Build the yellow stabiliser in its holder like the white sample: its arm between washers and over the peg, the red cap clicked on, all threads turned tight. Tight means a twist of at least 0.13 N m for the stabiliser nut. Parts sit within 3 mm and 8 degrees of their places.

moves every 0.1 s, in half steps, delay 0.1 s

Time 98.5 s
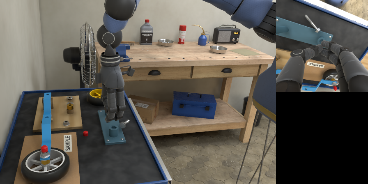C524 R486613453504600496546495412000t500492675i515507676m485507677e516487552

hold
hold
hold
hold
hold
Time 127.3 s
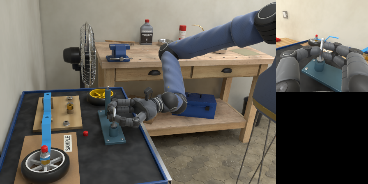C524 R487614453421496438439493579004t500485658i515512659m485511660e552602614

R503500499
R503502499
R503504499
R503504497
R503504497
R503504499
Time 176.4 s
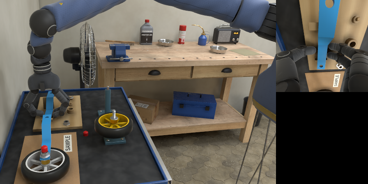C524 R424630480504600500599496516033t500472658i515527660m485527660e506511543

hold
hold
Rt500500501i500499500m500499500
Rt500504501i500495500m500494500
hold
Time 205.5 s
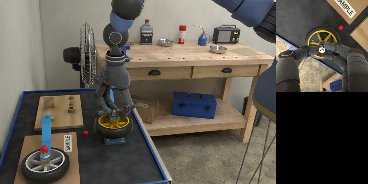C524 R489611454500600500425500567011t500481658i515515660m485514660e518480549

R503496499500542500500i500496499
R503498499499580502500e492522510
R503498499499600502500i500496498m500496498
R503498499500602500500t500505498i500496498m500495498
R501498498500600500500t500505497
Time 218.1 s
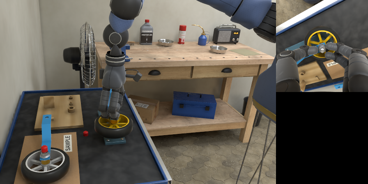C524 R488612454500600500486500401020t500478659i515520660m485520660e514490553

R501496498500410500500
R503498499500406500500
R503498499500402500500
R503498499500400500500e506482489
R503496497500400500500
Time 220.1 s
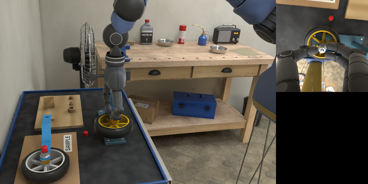C524 R488612453500600500466500594020t500478659i515520660m485520660e525464538

R504498500500410500500e513480477
R503496499500448500500
R503496499
hold
hold
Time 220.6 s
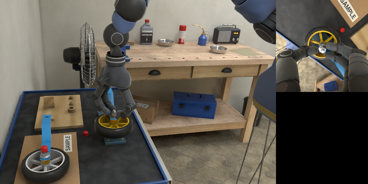C524 R489612453500600500419500558020t500478659i515520660m485520660e528459533

Rt500507500i500495500m500495500e491512507
Re486520514
Ri500495500m500495500e485524518
R503498499500502500500t500499499i500499500m500495500e486524516
Ri500499499m500495500e486526516
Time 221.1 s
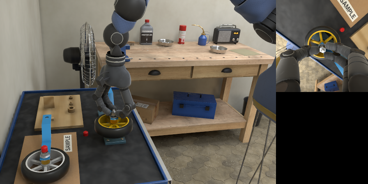C524 R489612453500600500419500559012t500482660i515517661m485515660e527461536

R503500499500502500500m500495500
R503498499500502500500m500495500e490518509
R503498497500508500500t500502499i500499499m500500499
R503498497500542500500t500504498i500497499m500500499
R501498496500580500500m500500499
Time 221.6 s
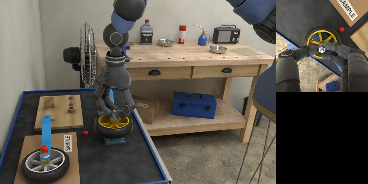C524 R489612454500600500421500561010t500480659i515516660m485509660e525465539

R501498498500600500500i500497499m500498499e482532519
R501498498500602500500t500504498i500497498m500496498
R503498499502602501500t500505498i500496498
R503498499502600501500
R501498498499600502500e486532516
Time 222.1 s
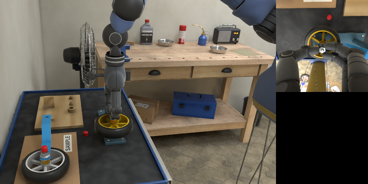C524 R488612453500600500492500600009t500482658i515515660m485510659e521473544

R501498498499600502500t500505498i500496499m500496499
R502498501500602500500
R503498499500602500500e487532512
R503498499500600500500t500505498m500496499
R503500499500600500500
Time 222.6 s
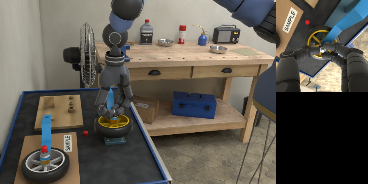C524 R488612453500600499575500567005t500484658i515513659m485509659e518480549

R503500499500602500500e488530510
R502500501502602501500
R504500500502600501500i500495498
R504500500500600500500e489530511
R504500500500602500500
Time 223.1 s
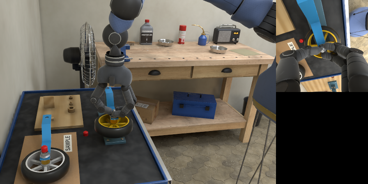C524 R488612454500600500598500481004t500484658i515513659m485508659e515487552

R504500500500602500500
R504500500500600500500e492528510
R504500500500600500500
R504500500500600500500e492524504
R504500500500602500500
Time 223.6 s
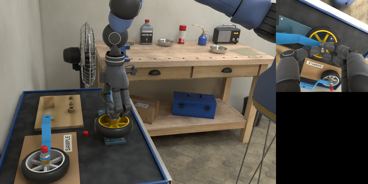C524 R488612454500600500545500411004t500484658i515513659m485508659e514493554

R503500497499602502500
R503500497502602501500e492526505
R503500497500600500500
R505500498500600500500e494522504
R504500500500600500500
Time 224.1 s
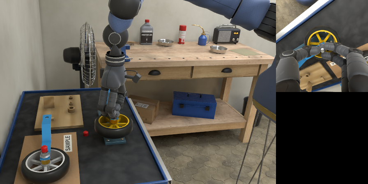C524 R488612454500600500456500410004t500484658i515512659m485508659e512499556

R503500497500600500500
R503500497500576500500e495518502
R503500497502536501500
hold
R503498497499500502500
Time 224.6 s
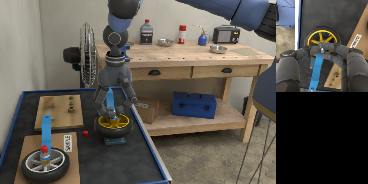C524 R489612454500600500408500461004t500484658i515513659m485508659e511502556

hold
hold
Rt500502499i500498499m500498499
Rt500499500i500501500m500501500e502490494
Rt500498500i500502500m500502500e505482491
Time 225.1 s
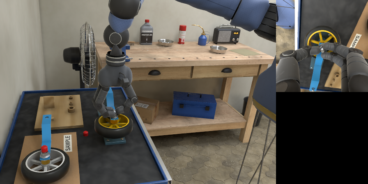C524 R489612454500600500408500461004t500484658i515513659m485508659e511502557

R503498497500498500500t500497500i500503500m500503500e505480491
R503498499500474500500t500496500i500504500m500504500e505480491
R503498499500434500500t500494501i500507501m500511501
R503498499500410500500t500496500i500505501m500511501e504484495
R502498501500402500500t500499500m500507501
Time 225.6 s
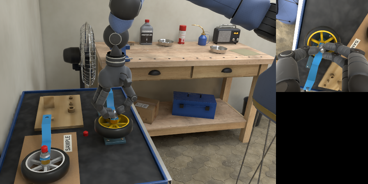C524 R489612454500600500419500442014t500479659i515517659m485513660e512497555

R502496501500402500500e505482491
R503498499500402500500t500502500
R501496498500402500500t500501500e506480489
R503496499500402500500
R503496497500402500500
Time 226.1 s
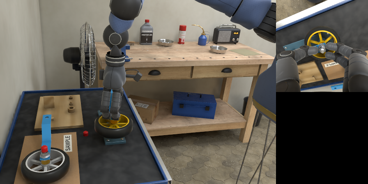C524 R488612454500600500494500400019t500478659i515520660m485520660e514491554

R503498499500404500500
R501498498500408500500
R501498498500408500500
R503496499502404501500
R503498499500400500500e506480489
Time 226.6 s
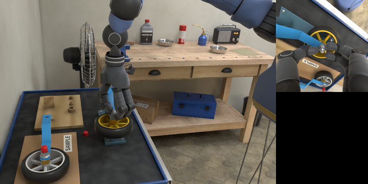C524 R488612454500600500572500431019t500478659i515520660m485520660e515487552

R503496497500396500500
R503496497500396500500
R503498497500398500500e507478486
R503498499500398500500
R503496497500398500500e509476486
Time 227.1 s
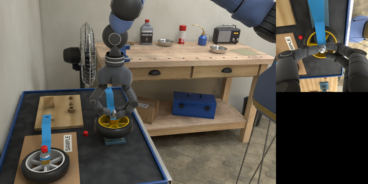C524 R488612454500600500599500517019t500478659i515520660m485520660e518481549

R503496497500398500500
R503496499500398500500e512474485
R503498499500396500500
R503498499500396500500e511474481
R505496498500398500500
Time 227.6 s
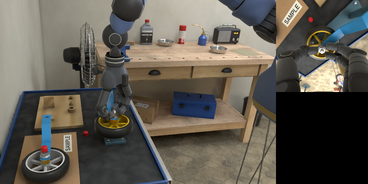C524 R488612454500600500545500589019t500478659i515520660m485520660e521473544

R505496498498398499500e513474481
R503496499500398500500
R503498499500398500500
R503496499500398500500e512476479
R504498500500396500500
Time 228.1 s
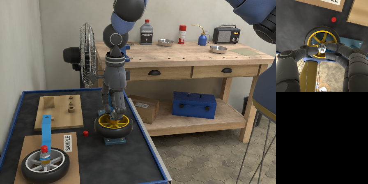C524 R488612453500600500455500589019t500478659i515520660m485520660e525465538

R504496500500398500500
R504496500500424500500e511482481
R503498499500464500500
R503498499
R502498501500500500500
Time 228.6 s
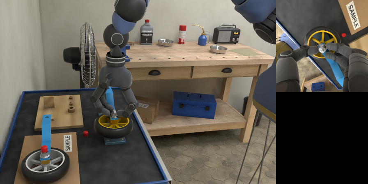C524 R489612453500600500407500537019t500478659i515520660m485520660e528459533

Rt500501500i500499500m500499500
Rt500505500i500495500m500495500
Re489516511
R503496497500502500500t500504500i500495500m500495500e485524518
Rt500498500i500495500m500494500e484526520
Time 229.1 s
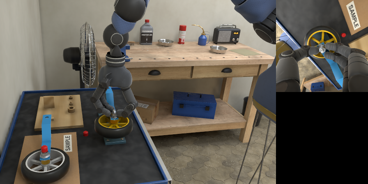C524 R489612454500600500407500537013t500481659i515517660m485517660e528460534

R503498499500502500500i500500499m500495500e484524515
Rt500501499i500499499m500499499e484524515
R503498499500502500500t500504498i500498498m500499498
Rt500505498i500497499m500499498
R503498497500528500500t500504498
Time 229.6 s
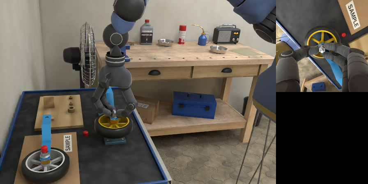C524 R489612454500600500408500539011t500481659i515515660m485513660e525464539

R503498497500566500500m500498499
R503498499500592500500t500504498
R503498499502600501500i500496498m500496498
R501498498502602501500t500505498m500495498e484534515
R501498496500604500500
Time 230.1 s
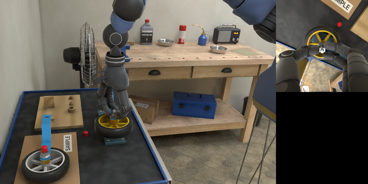C524 R489612454500600500444500583011t500481659i515515660m485514660e522470543

R503498499499604502500
R502498501499602502500t500506497i500497499m500494497e486532516
R501498498500602500500
R501498498500604500500
R503498499502604501500e487532512
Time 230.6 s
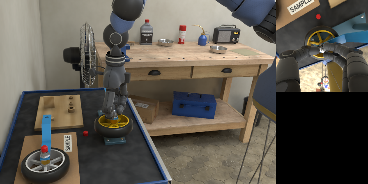C524 R488612453500600499534501594008t500482659i515512659m485514661e519478548

R503500499502602501500
R503500499500602500500e488528508
R502498501500602500500
R504498501500602500500
R504500501500602500500e489530511
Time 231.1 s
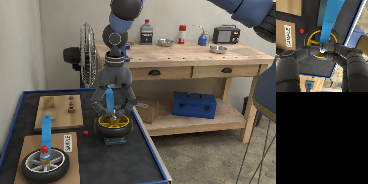C524 R488612454500600500596500528008t500482659i515512659m485514660e516485551

R503500499500604500500
R504498500502602501500
R504498500502600501500e491528507
R504498500500598500500
R504498500500598500500e493524508
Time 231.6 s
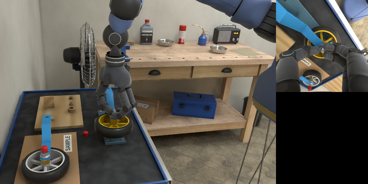C524 R488612454500600500580500440008t500482659i515512659m485514660e514492554

R504498500500598500500
R503500499500598500500
R503500499500598500500e493524502
R503498499502598501500
R505498498502598501500
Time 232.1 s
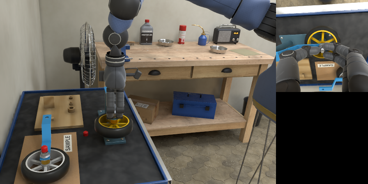C524 R488612454500600500504500400007t500483658i515512659m485514660e512497556

R504498500500598500500e493526506
R504498500500598500500
R503498499499598502500e494522504
R503498497499596502500i500498500m500493497
R503498497500570500500
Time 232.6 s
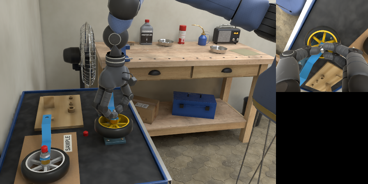C524 R488612454500600500425500434007t500484658i515512659m485514660e511503557

R503498497500532500500t500504498i500497499m500497499
R503498499
Rt500503499i500498499m500498499
hold
hold
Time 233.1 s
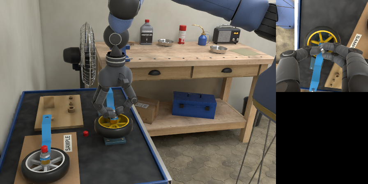C524 R489612454500600500408500461004t500484658i515512659m485511659e510505557

Rt500501500i500499500m500499500e501494496
Rt500499500i500501500m500501500e505482493
Rt500498500i500502500m500502500e505480493
R503498497500496500500t500497500i500503500m500504500e505480493
R503500499500470500500t500496500i500505500m500505500e504482495
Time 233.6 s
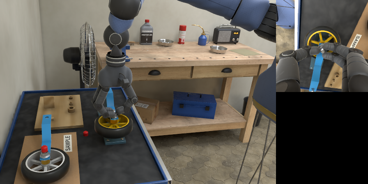C524 R489612454500600500408500460007t500483658i515513659m485512659e511501556

R503498499500432500500t500495500i500507500m500507500
R502496501500408500500i500505501e505484498
R503496499500402500500t500499501m500504501
R503496499500402500500e505482493
R503498499500402500500
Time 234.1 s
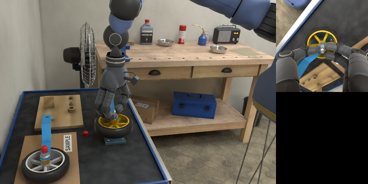C524 R489612454500600500453500411019t500478658i515519660m485519660e513496555

R501498498500402500500i500501500e505482491
R503498499500400500500
R503494499500400500500e507478488
R503496499500404500500
R501496498500408500500e500498496
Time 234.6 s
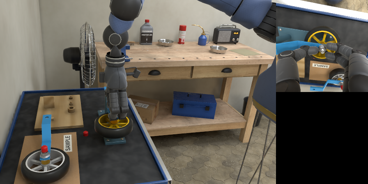C524 R488612454500600500541500409019t500479659i515520660m485520660e514490553

R503498499500406500500
R503498499500402500500
R501496496500398500500e507480488
R503498497500398500500
R503496497500398500500e507478486
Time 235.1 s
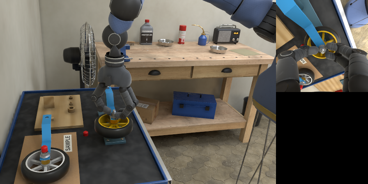C524 R488613454500600500596500474019t500479659i515520660m485520660e516486551

R503496499500398500500
R503496497499398502500e509474486
R503498499499398502500
R503496497500398500500
R503498497500398500500e509476482
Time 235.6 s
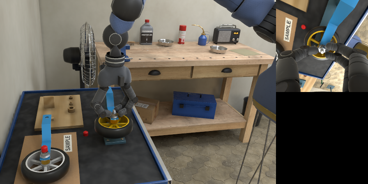C524 R488612454500600500579500562019t500479659i515520660m485520660e518479548

R503498499500398500500
R504496500500398500500
R504496500500406500500e511478483
R503496499500442500500
hold
